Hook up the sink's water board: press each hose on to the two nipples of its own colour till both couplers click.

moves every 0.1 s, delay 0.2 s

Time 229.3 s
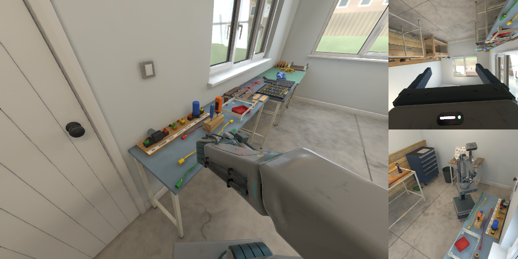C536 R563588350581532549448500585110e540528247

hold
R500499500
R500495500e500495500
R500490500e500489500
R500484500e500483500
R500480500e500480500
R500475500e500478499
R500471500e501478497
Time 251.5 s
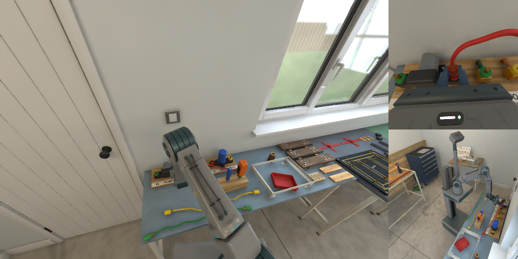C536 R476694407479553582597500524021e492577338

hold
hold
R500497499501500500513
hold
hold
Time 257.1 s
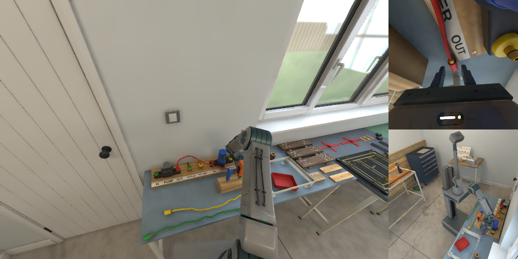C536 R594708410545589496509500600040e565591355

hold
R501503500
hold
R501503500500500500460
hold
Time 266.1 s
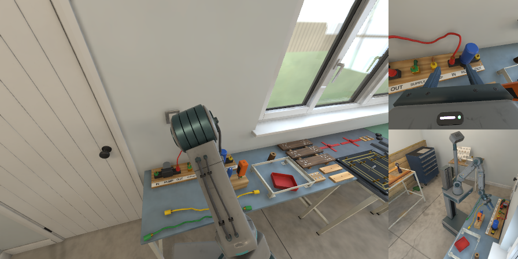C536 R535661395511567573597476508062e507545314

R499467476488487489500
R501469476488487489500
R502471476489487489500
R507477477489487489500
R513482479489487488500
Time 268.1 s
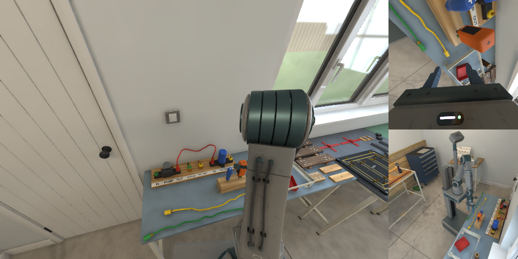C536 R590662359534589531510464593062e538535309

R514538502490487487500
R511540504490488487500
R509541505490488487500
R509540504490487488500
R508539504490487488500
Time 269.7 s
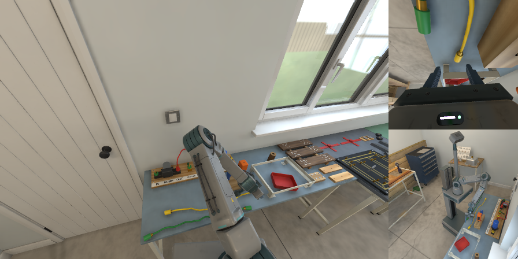C536 R602697362556580523463500593062e509586350

R507521510
R507521508
R506520505
R505518503
R505517501499500500500
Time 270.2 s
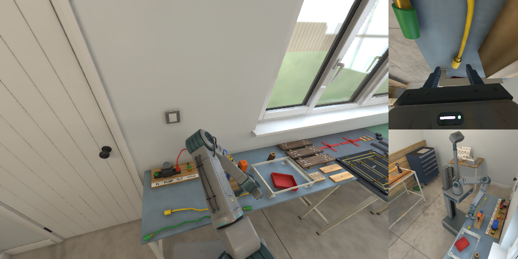C536 R605706366556580523463500593062e511595355

R504515501
R502510500
hold
R501504500500500500460
R500504500500500500460
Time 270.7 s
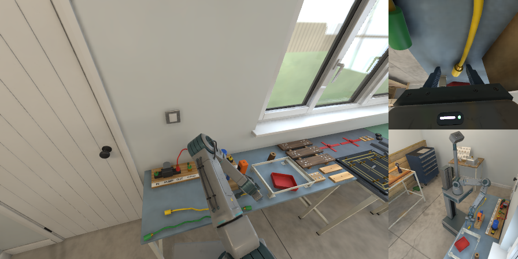C536 R606711367556580522463500593062e512601357

R500504500500500500460
R501504502500500501473
hold
hold
hold
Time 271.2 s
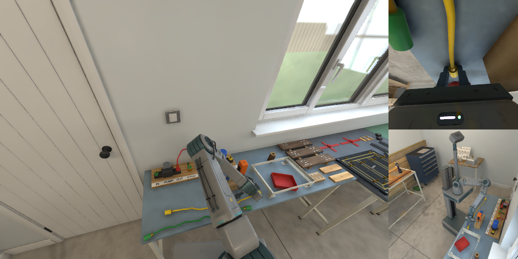C536 R606711366556580522463500593021e512601357

R500504502500499500500
hold
hold
R501493500500501504500
R502480498501503507500
R504461495502506510500e547427486
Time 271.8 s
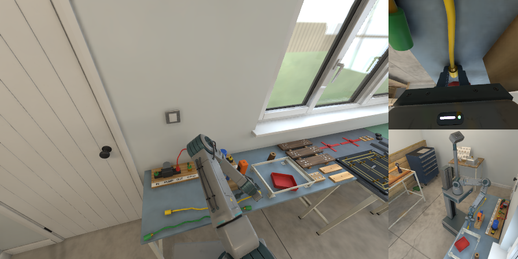C536 R606711366556580522463500593021e513599357

R502450492503507513500e560409471
R502444491503508515500e571401453
R503444491502508516500e576409437
R502450493502507513500e570426432
R502458495502506510500
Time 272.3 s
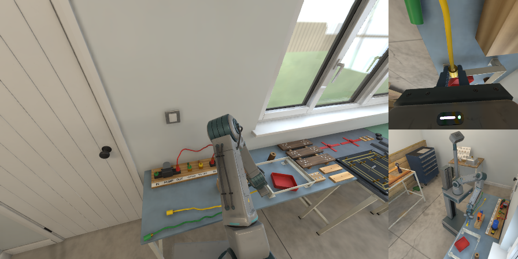C536 R607690363542589520475490596021e541559340

R501465495502505509500
R499464499502505510500
R495462502502506511500e538477441
R491460505502507511500e522482450
R482459511502508513500e510486460
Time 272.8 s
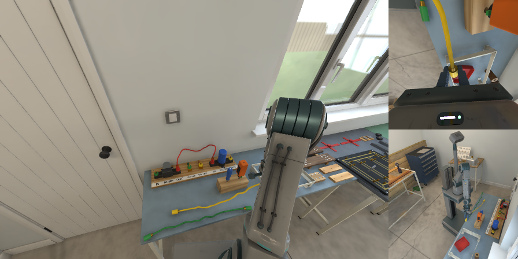C536 R607671360527594520487483598021e566539309

R475458518503509515500e503489469
R468458525503510516500
R464460530503511517500
R464466534503511517500
R467473537503511518500
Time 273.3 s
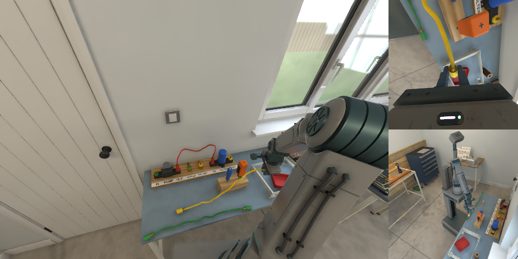C536 R596650368508597521507478597021e567533295

R472484539503510518500
R478494541504510518500
R485506543504510518500
R491516545505510518500
R495526546505510519500
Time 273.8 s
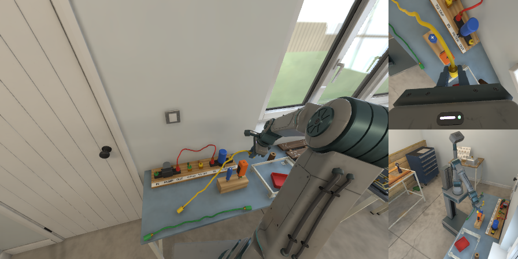C536 R582640387484595527531478593021e574538301

R499532546505510518500
R502536546505509518500
R503538547505509518500
R501540545505510518500
R499542542505510518500
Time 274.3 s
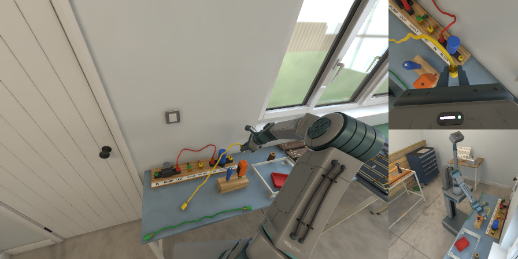C536 R581654410461584538551485585021e594559317

R494544536505510517500
R491547530505509516500
R489541521504508513500
R490532512502506509500
R494519506501504506500
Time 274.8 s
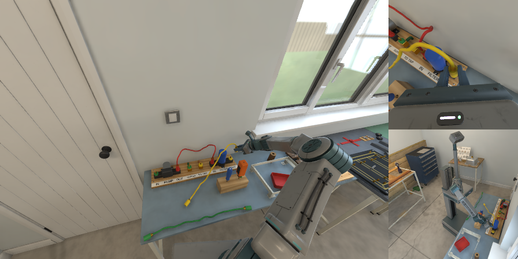C536 R578676429445566552566496575021e608588327

R496511502
R499505501
hold
R500500500500500500500
hold
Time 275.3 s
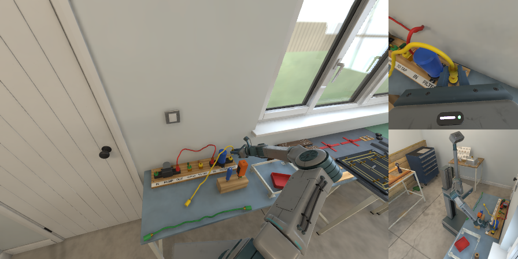C536 R575683431443561555570500572021e610595328

hold
hold
hold
hold
hold
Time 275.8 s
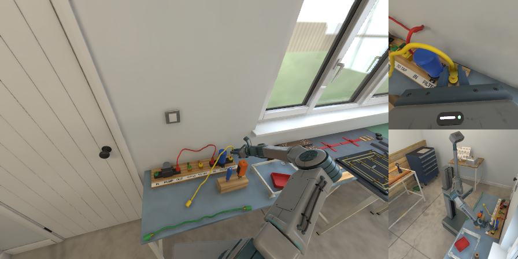C536 R575683431443561555570500572021e610595328

hold
hold
R498507499
R496514498
R496517498
R498515499501501500500
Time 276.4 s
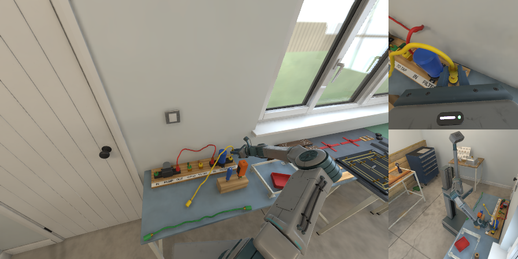C536 R575685431443561555570500572021e610597328

R499513500
R499512500
hold
R500502500
hold
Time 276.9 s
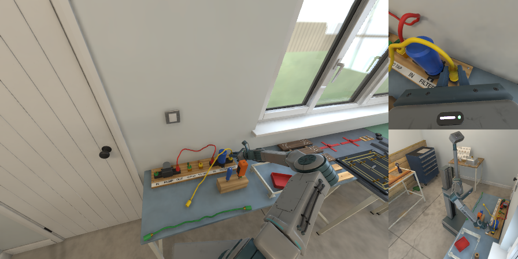C536 R574691431444560556570500571021e612602328

hold
R499507500499500500500
R499512500
R498515501
R497516501499500499500
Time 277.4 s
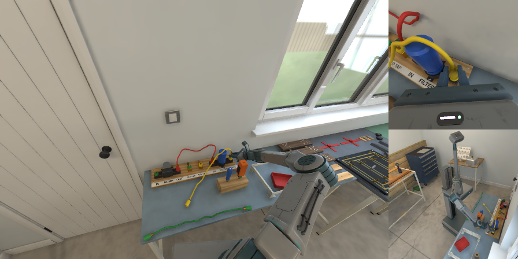C536 R574692431444561556570500571021e612603329

R497516502
R497515502498500498500
hold
R497514502
R498508501498500499500
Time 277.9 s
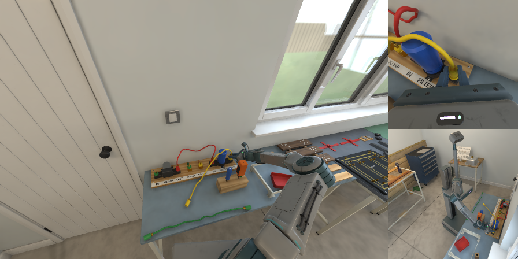C536 R574694432443560557570500571021e612605330

R499502500499500500500
R499499499
R500497499
R499497499500499500500
R499497499
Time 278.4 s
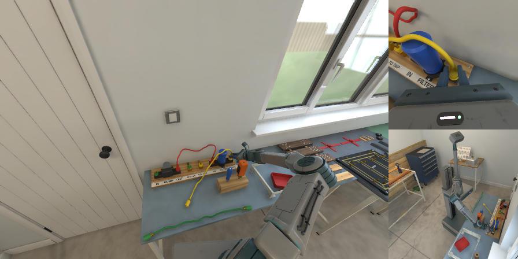C536 R574693430444560556571500571021e612604328

hold
hold
R499497499500500500513
hold
hold
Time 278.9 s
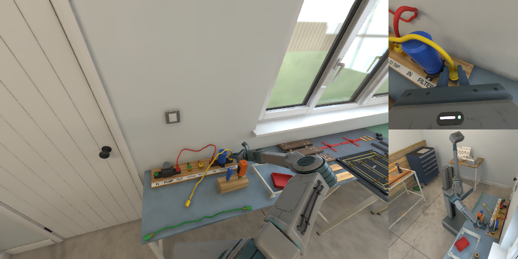C536 R574693430443560556570500571034e612603328

hold
R504496497
R508487492
R515475485
R521465479
